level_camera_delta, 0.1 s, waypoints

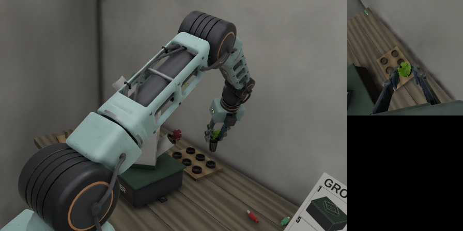R 185 512 1016, -10 88 47, 96 -3 26, 38. Base. Camera 653, 3 40 92, 100 -7 0

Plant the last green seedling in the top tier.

R490443509499500493499 B500500500
